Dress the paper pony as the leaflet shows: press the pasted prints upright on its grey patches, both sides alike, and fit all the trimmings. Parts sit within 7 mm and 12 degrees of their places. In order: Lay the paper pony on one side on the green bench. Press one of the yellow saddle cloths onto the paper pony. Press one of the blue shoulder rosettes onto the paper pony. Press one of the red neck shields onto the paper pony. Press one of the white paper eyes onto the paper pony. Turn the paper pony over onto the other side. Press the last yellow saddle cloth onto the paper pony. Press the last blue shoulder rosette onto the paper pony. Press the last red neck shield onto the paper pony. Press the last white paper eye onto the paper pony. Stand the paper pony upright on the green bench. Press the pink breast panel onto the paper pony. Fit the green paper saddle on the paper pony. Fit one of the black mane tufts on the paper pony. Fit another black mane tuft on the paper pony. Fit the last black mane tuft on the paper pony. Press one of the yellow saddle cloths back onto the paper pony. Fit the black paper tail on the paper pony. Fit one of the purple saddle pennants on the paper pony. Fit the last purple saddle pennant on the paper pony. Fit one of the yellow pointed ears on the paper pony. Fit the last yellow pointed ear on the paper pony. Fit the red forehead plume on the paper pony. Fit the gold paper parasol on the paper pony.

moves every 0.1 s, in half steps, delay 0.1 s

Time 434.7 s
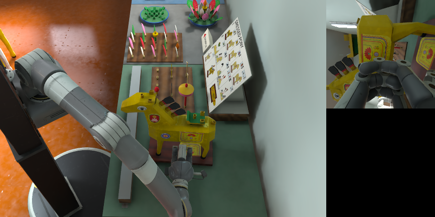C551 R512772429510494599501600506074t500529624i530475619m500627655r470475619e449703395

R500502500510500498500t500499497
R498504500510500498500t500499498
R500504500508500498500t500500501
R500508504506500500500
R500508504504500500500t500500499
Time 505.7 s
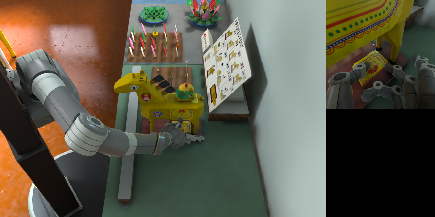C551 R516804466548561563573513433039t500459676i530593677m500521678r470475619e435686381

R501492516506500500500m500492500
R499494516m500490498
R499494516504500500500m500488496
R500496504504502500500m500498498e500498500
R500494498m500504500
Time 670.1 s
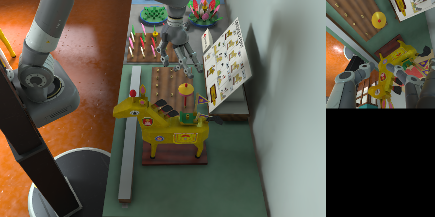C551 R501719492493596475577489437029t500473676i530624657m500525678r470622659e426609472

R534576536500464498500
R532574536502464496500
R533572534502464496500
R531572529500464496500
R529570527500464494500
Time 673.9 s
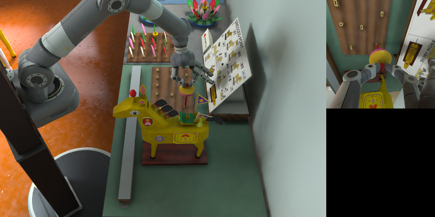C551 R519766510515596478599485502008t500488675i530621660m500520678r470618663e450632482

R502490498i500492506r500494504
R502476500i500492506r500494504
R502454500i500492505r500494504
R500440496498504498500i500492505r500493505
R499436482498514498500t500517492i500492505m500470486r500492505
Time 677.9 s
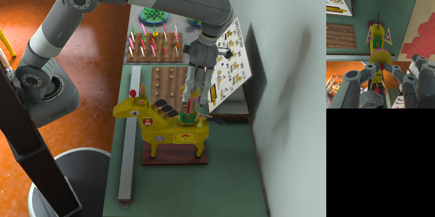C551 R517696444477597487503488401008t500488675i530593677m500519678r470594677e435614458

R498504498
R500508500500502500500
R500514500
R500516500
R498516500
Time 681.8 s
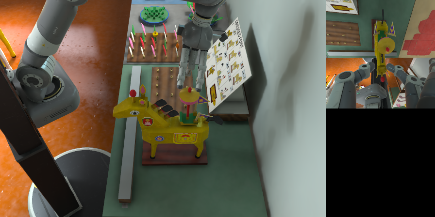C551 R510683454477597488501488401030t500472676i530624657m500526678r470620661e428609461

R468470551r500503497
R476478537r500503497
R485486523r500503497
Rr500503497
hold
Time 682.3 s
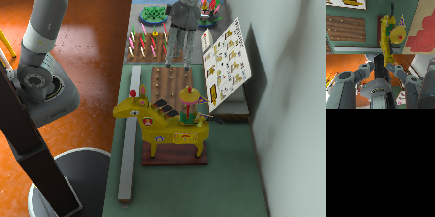C551 R502675467477596487501487401030t500472676i530625657m500526678r470617663e420605465

hold
hold
Rr500506495
hold
hold
Rr500505496
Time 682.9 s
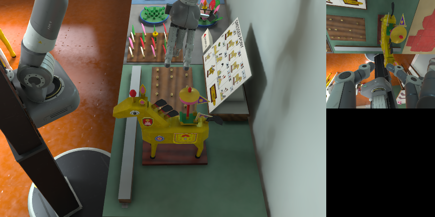C551 R502675467476596488501488401030t500472676i530625657m500526678r470617663e420605465

Rr500505496
Rr500505496
Rr500504496
hold
Rr500503497
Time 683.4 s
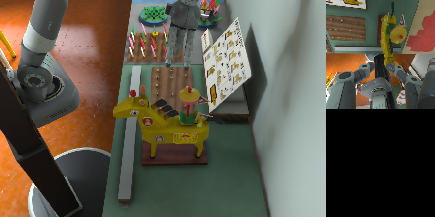C551 R502675467476596488501488401030t500472676i530625657m500526678r470623659e420605465

hold
Rr500503497
Rr500504496
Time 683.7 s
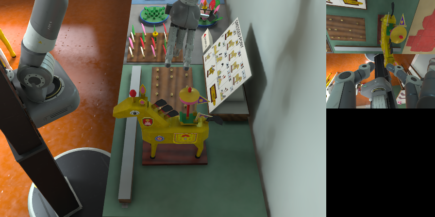C551 R502675467476596488501488401030t500472676i530625657m500526678r470622660e420605465

done
